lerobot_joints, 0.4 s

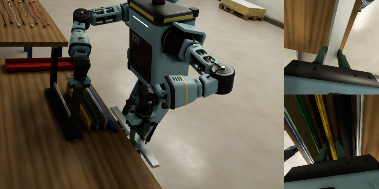R joints 92 6 -116 83 -98 63 -9, 416 1 86, 0 -1 -100, 100 0 0, 26. L joints 107 90 -112 106 86 -74 -73, 339 529 207, 0 0 -100, -100 -2 0, 38. Torso joints 504. Base. Camera 889 1297 946, -49 -72 -49, -87 46 20
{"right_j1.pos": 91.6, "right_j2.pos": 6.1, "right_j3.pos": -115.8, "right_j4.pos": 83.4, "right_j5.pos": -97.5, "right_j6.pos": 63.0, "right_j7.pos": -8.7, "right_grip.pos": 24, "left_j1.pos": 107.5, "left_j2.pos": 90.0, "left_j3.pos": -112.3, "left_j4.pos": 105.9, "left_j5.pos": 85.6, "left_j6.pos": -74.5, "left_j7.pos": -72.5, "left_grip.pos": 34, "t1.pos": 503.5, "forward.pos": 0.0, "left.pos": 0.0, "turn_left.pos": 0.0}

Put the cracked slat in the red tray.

{"right_j1.pos": 94.8, "right_j2.pos": 5.7, "right_j3.pos": -111.3, "right_j4.pos": 76.6, "right_j5.pos": -91.1, "right_j6.pos": 67.8, "right_j7.pos": -17.8, "right_grip.pos": 24, "left_j1.pos": 107.5, "left_j2.pos": 90.0, "left_j3.pos": -112.3, "left_j4.pos": 105.9, "left_j5.pos": 85.7, "left_j6.pos": -74.5, "left_j7.pos": -72.6, "left_grip.pos": 0, "t1.pos": 503.4, "forward.pos": -0.2, "left.pos": -0.1, "turn_left.pos": 0.0}
